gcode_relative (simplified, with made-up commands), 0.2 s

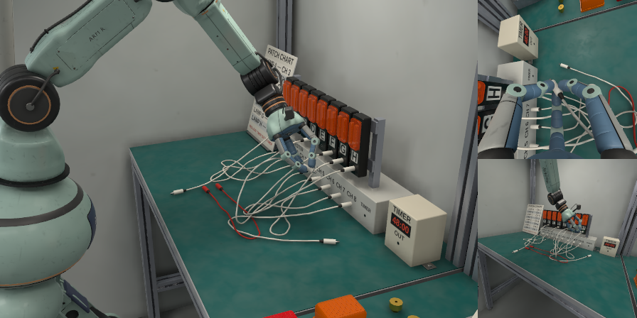R 567 -117 163, 21 -64 -74, -72 41 -56, 9, tips 0 -14 144, 10 5 146, -11 5 145. Base. Camera 23 -1136 681, 32 86 -40, 94 -35 -2

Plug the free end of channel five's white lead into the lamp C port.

G91 G1 X1.0 Y54.2 Z4.8 A-4.5 B-3.0 C10.8 S0.0
M100 (thumb) 0.0 1.2 -0.5
M100 (index) -1.6 -1.0 -1.5
M100 (middle) 2.6 -1.4 -2.0
